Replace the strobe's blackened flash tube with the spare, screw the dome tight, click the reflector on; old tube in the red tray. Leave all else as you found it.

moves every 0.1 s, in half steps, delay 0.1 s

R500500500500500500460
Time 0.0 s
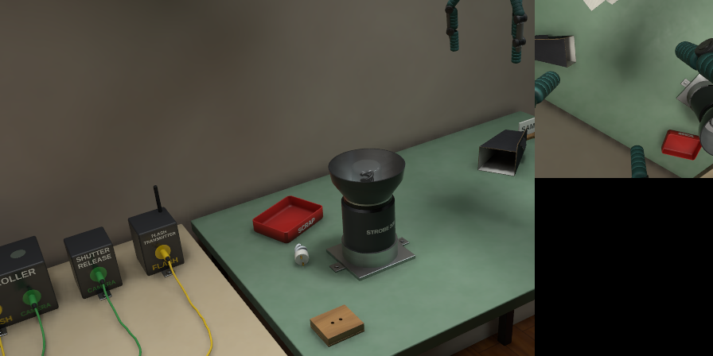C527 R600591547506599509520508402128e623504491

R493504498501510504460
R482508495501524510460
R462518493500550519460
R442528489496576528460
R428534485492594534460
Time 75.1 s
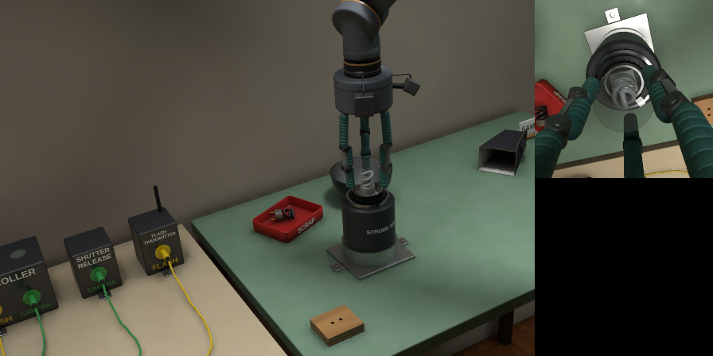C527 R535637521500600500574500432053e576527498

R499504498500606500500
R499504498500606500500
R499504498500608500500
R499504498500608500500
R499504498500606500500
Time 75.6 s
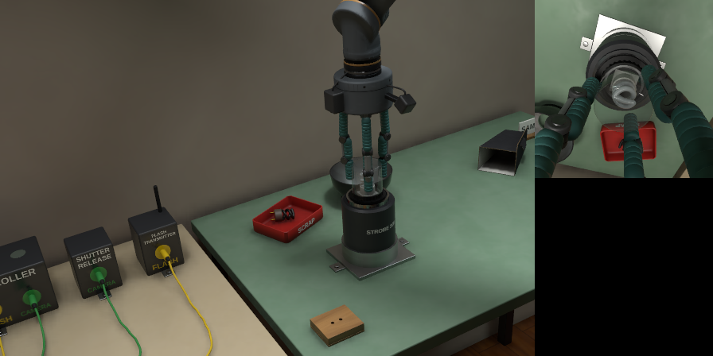C527 R535637521500600500484500401053e575527496

R499504498500606500500
R499504498500608500500
R499504498500608500500
R499504498500606500500
R499504498500606500500
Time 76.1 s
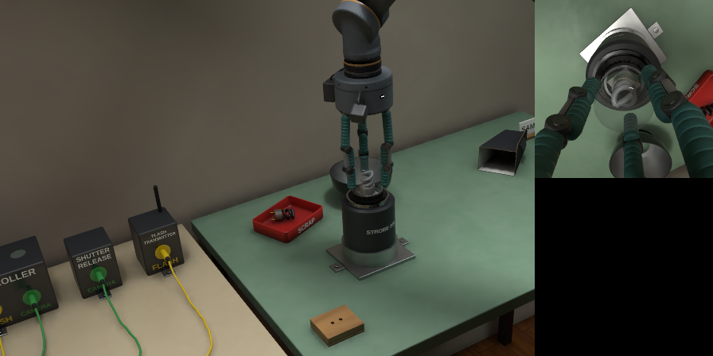C527 R535637521500600500409500459053e574527495

R499504498500608500500
R497504499500608500500
R497504499500608500500
R497504499500606500500
R499504498500606500500
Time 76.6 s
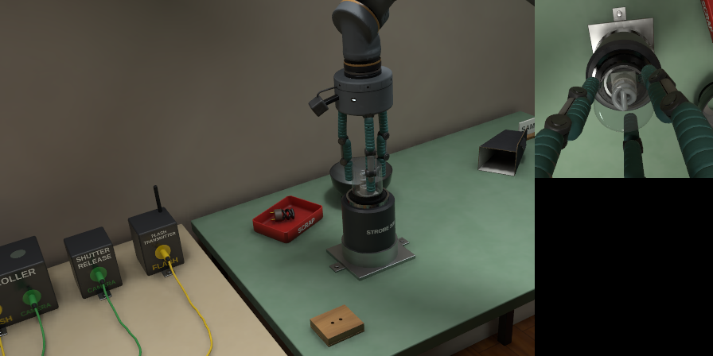C527 R535637520500600500411500546053e573527493

R499504498500608500500
R497504499500608500500
R498504501500608500500e496510487
R500504500500606500500
R499504498500608500500
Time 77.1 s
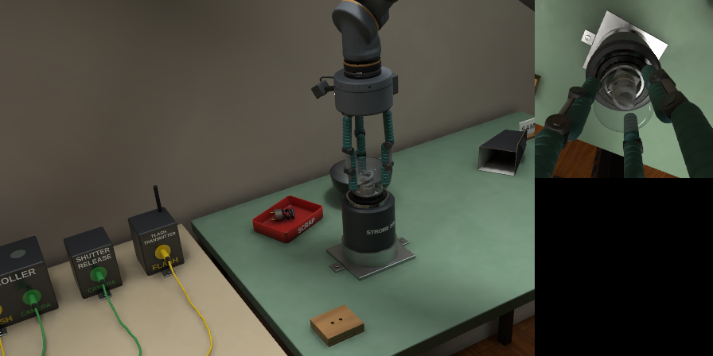C527 R535637520500600500499500600053e572529490

R500504500500608500500
R500504500500602500500
R497504499500576500500
R497504499500548500500e498516482
R497504499500532500500e498536467
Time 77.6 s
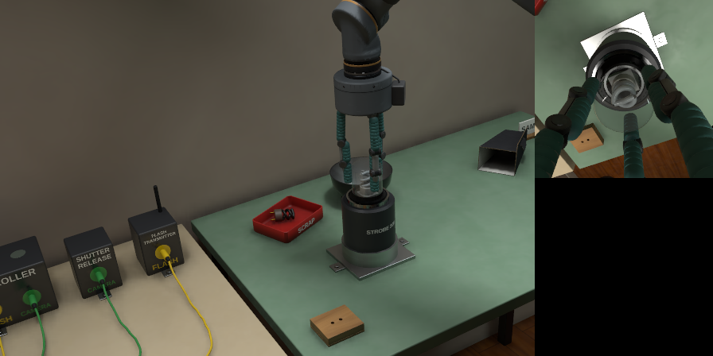C527 R535637520500600500574500568053e571530488

R499504498500520500500e500534475
hold
hold
hold
R499504498500500500515
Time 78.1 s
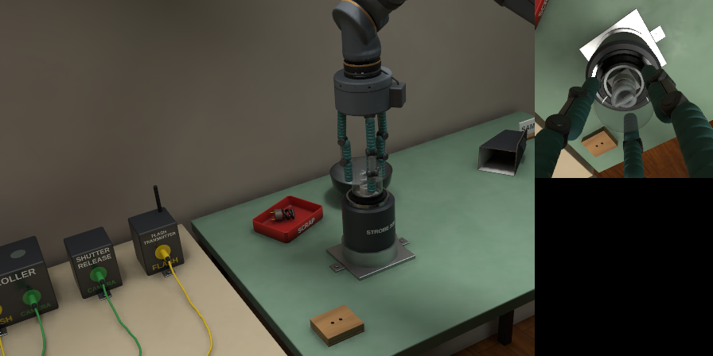C527 R535637520500600500581500558053e571535483

hold
hold
hold
hold
hold
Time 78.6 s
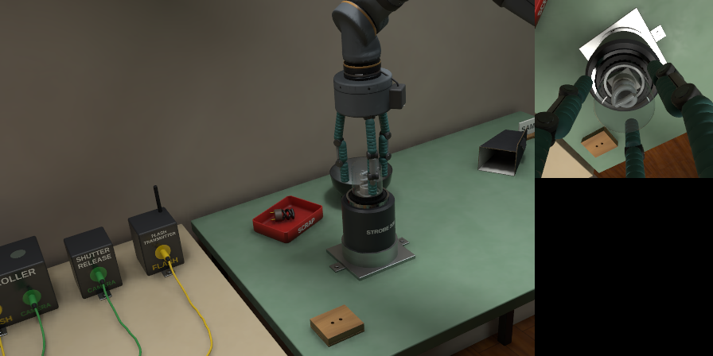C527 R535637520500600500581500558068e571535483

R499500503500486500500
R498500501500456500500
R500500500500428500500
R503500501500408500500
R500498500500398500500
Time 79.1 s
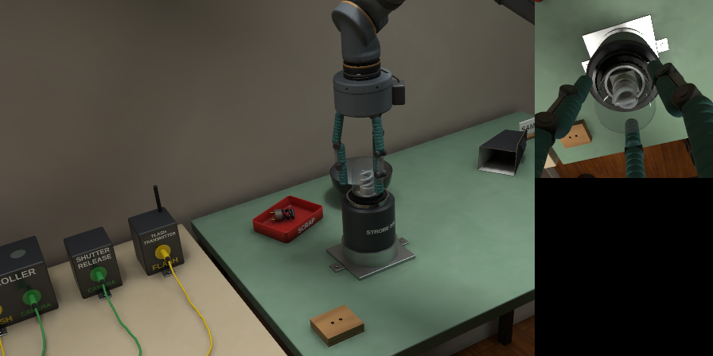C527 R535637520500600500553500585068e571535484

R500498500500396500500
R500500500500394500500
R500502500500394500500
R500500500498394501500
R500498500498394501500
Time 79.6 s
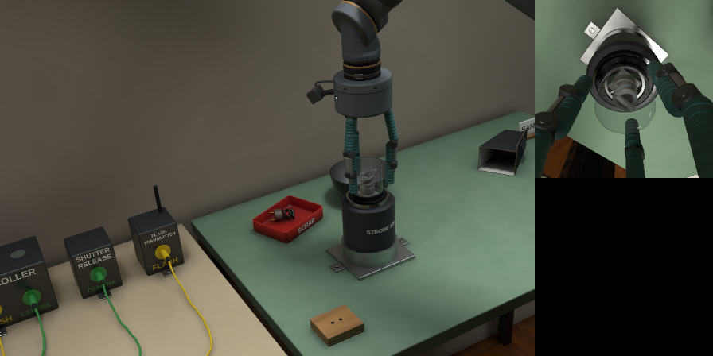C527 R535637520500600501468500595068e571532486

R501500502500394500500
R500500500500394500500e501496502
R500500500500394500500
R500500500500394500500
R500500500500394500500
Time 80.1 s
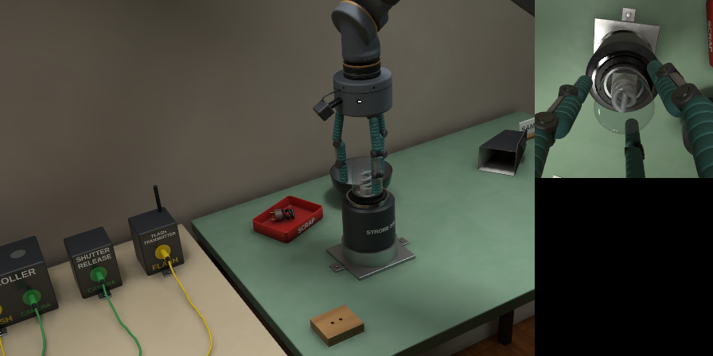C527 R535637520500600500401500516068e571530488

R500500500498394501500
R500500500498394501500
R500500500500394500500
R500500500500394500500
R500500500500394500500
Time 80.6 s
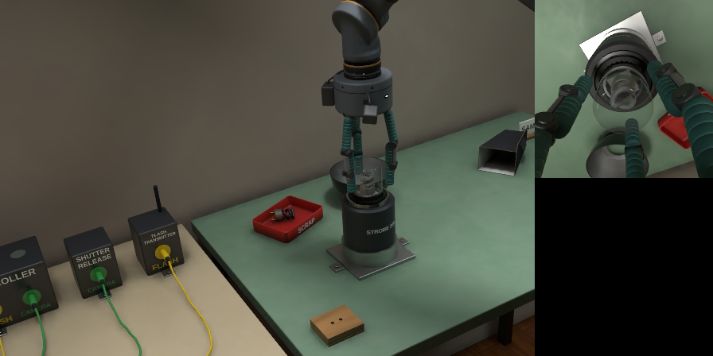C527 R535637520500600500433500426068e572528490

R500500500500394500500
R500498500500394500500
R500500500500394500500
R500500500500394500500
R501500502500394500500
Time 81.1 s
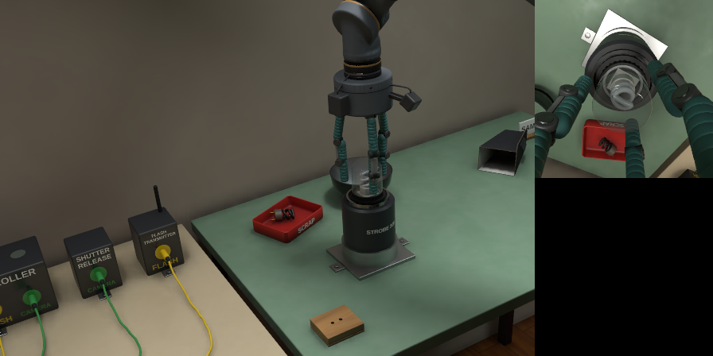C527 R535637520500600501525501403068e573527493

R501500502499394498500e501500504
R502500499499394498500
R499500498500394500500
R500500500500394500500
R501500502500394500500
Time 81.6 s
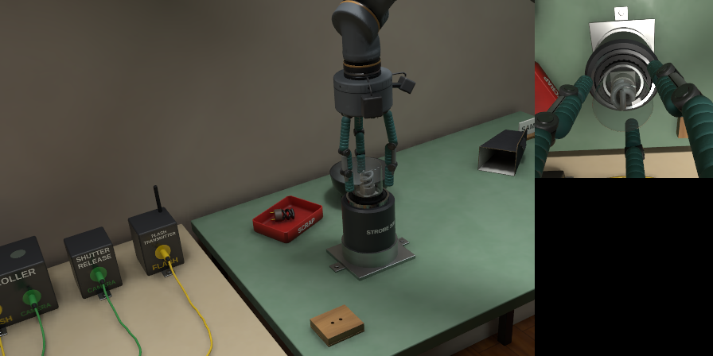C527 R535637520500600500595500468068e574527494

R500500500500394500500
R499500498500394500500
R500498500500410500500
R501500502498442501500
R500500500498468501500
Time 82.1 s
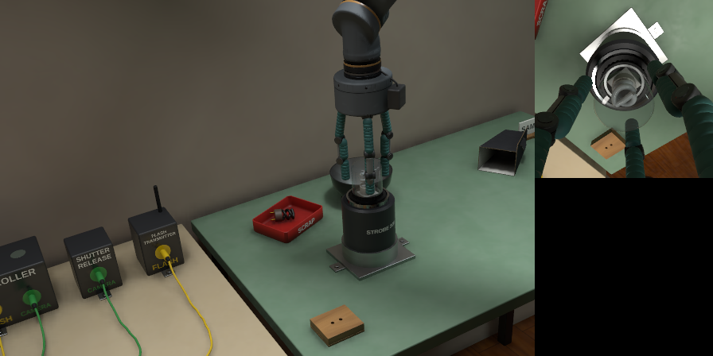C527 R535637520500600501587500550068e575527496

R498500501500478500500
R498500501500482500500e512506513
R500500500500490500500
R504500501
R501500497500500500500
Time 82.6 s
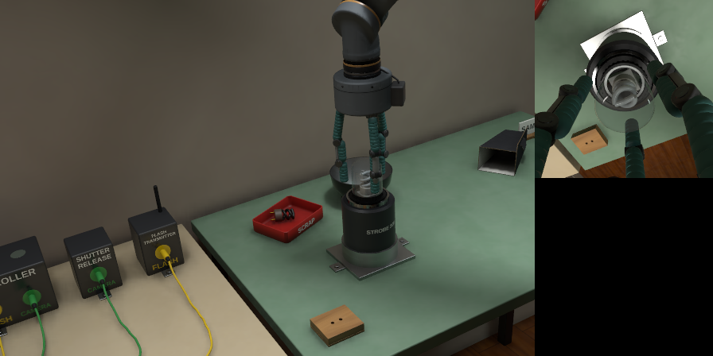C527 R535637521500600500574500567068e577528499

R499500496500500500476
hold
R501500502
hold
hold
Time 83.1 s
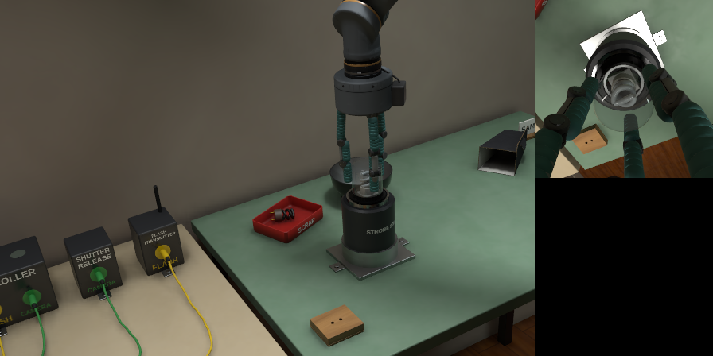C527 R535637520500600500574500567055e577528499

hold
hold
hold
hold
hold
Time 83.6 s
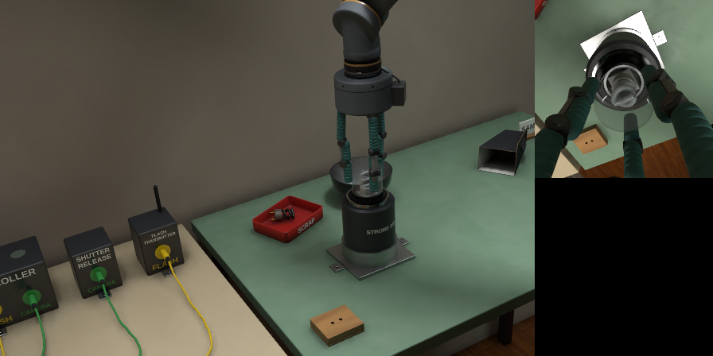C527 R535637520500600500574500567053e577528499

R500500500500530500500
R500502500500564500500
R500502500500586500500
R500502500500598500500
R500502500500606500500
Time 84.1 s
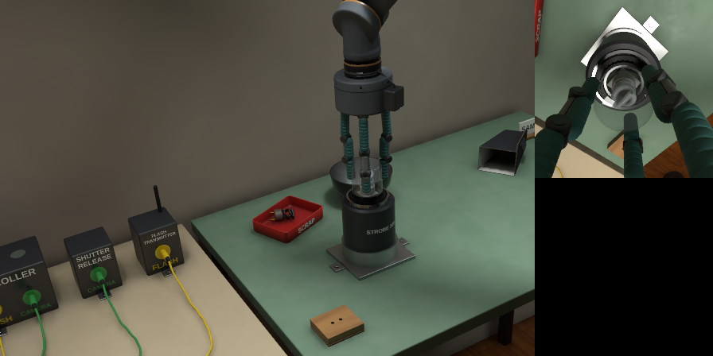C527 R535637520500600500597500525053e576527498

R500502500500606500500
R500502500500606500500
R500502500500606500500
R500502500500606500500
R500500500500606500500
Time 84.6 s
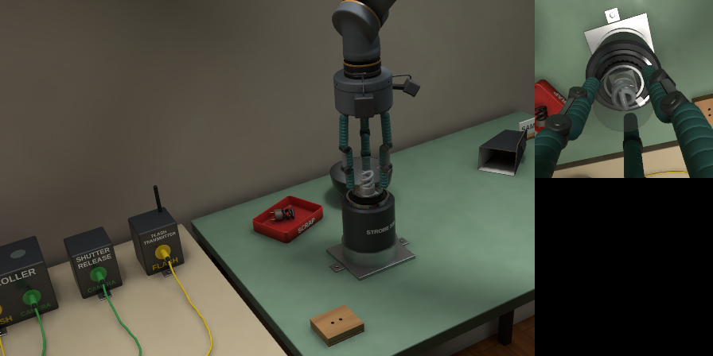C527 R535637520500600500574500432053e575527497

R500500500500606500500
R499500498500606500500
R499500498500606500500
R499500498500606500500
R499500498500606500500
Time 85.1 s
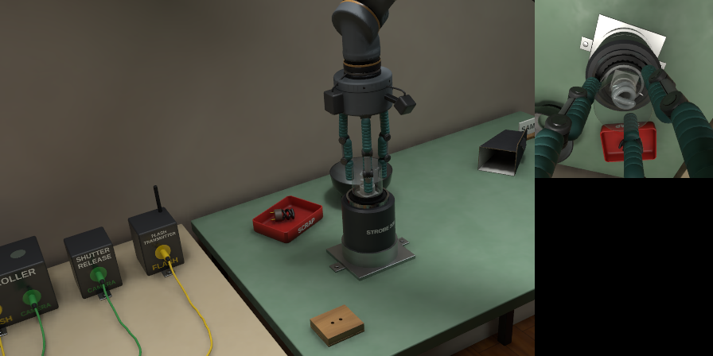C527 R535637521500600500484500401053e574527495

R499500498500606500500
R499500498500606500500
R499500498500606500500
R499500498500606500500
R499500498500606500500
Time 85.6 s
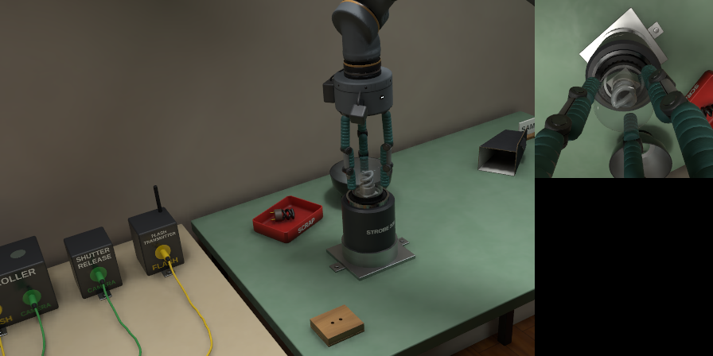C527 R535637521500600500413500451053e573527493

R499500498500606500500
R499500498500606500500
R499500498500606500500
R499500498500606500500
R497500499500606500500
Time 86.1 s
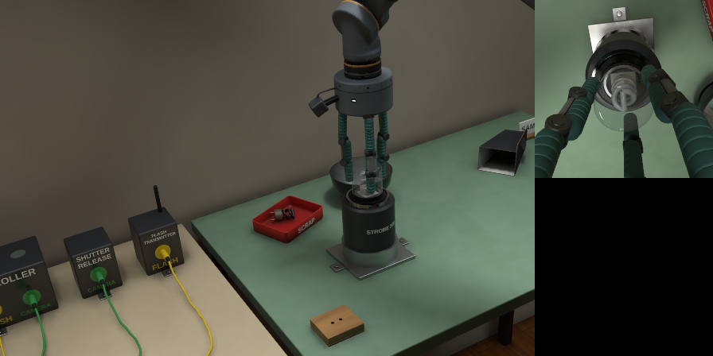C527 R535637521500600500416500554053e572528491

R497500499500606500500
R497500499500606500500
R497500499500606500500
R497500499500606500500
R497500499500606500500
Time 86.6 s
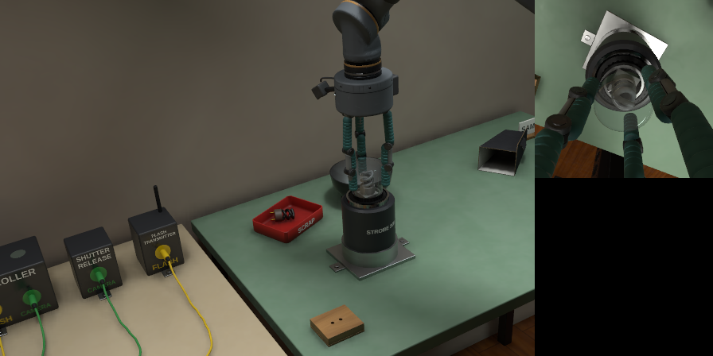C527 R535637520500600500499500600053e572529489

R497500499500606500500
R498500501500602500500
R498500501500576500500
R498500501500548500500e498514488
R498500501498542501500e499532477
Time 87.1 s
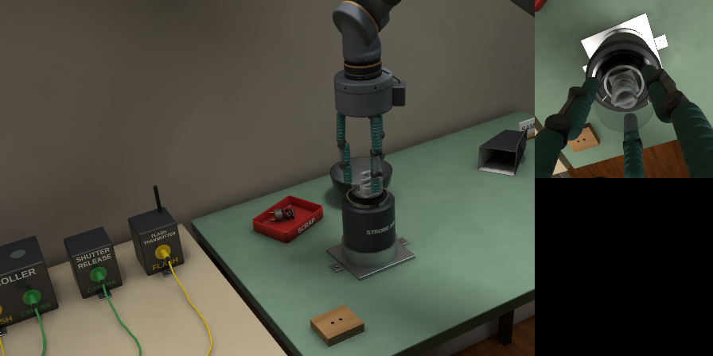C527 R535637520500600501568500574054e571531487

R499500498500534500500e500532475
R499500498500524500500
hold
hold
R498500501500512500515
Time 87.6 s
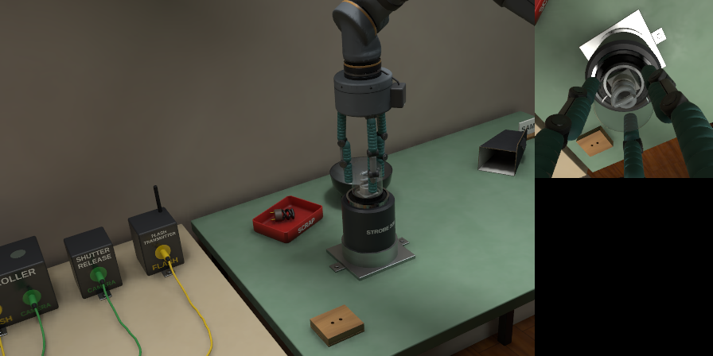C527 R535637520500600500578500562053e571535483

hold
R498500501500508500500
R500500500
hold
hold
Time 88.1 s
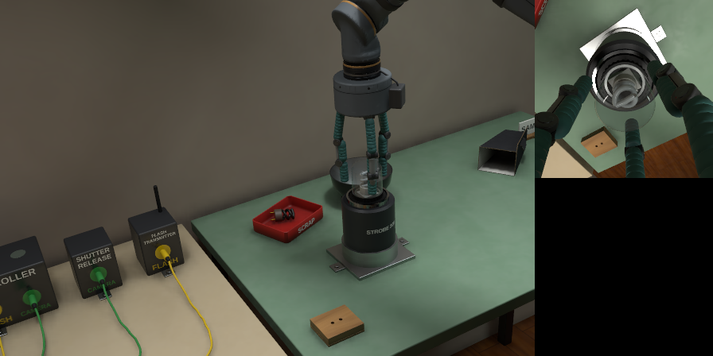C527 R535637520500600500581500559069e571536483

hold
hold
R500488500500494500500
R500474500500488500500
R500452500500478500500
R502438508501470502461
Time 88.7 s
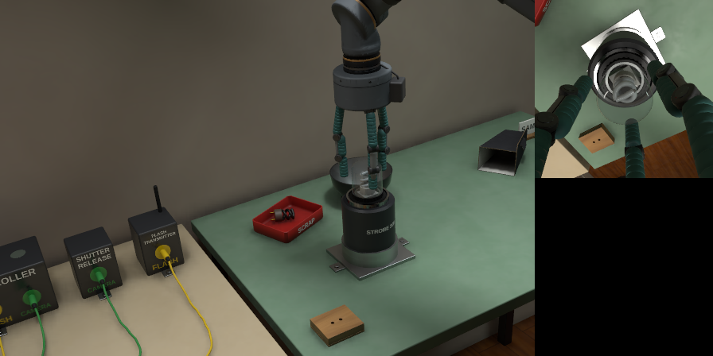C527 R535635520500600500579500562069e572534483

R516444543509464510500
R528464581518462517500
R538492606524460522500
R538518614526456521500
R537536616529456520500
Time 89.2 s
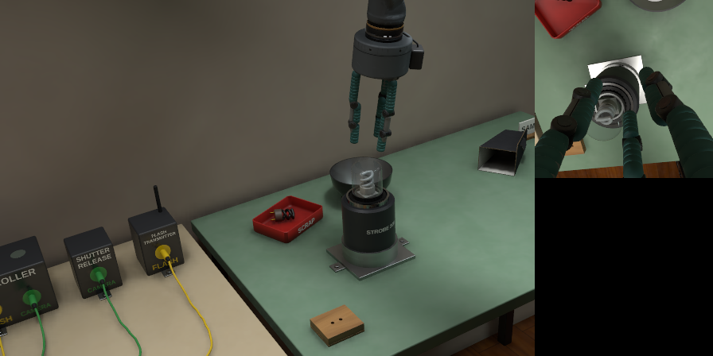C527 R540624535488599510554498584047e581526485

R536544613531458519500
R535544604533464517500e538538549
R535544596531468513500e536554541
R531548591531468513500
R528554590533470511500
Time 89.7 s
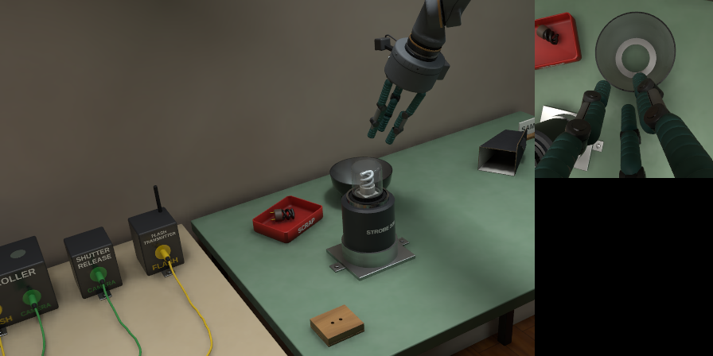C527 R550636566464589529519477595030e592534498

R528562590533472511500
R523564581530476509500
R516556556523484507500
R503542530514490504500
R497522511
